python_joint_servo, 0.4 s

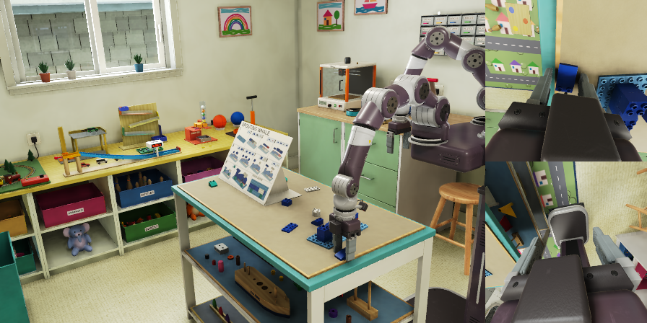R joints -30 27 20 114 0 20 31, 348 -21 165, 0 0 -100, 0 -100 0, 94. L joints 96 56 29 69 -1 26 -11, 13 631 25, -1 0 -100, 100 -9 -1, 49. Torso joints 741. Base. Camera -860 1507 731, 82 -49 -31, -53 -85 -5
right.servo_j([-0.529, 0.466, 0.345, 1.987, -0.003, 0.343, 0.533])
right.gripper.move(0.094)
left.servo_j([1.673, 0.976, 0.502, 1.201, -0.012, 0.459, -0.184])
left.gripper.move(0.049)
torso.move(0.741)
base.move(0.000, 0.000, 0.000)

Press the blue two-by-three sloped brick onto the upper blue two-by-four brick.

left.servo_j([1.672, 0.981, 0.503, 1.199, -0.012, 0.453, -0.184])
left.gripper.move(0.009)
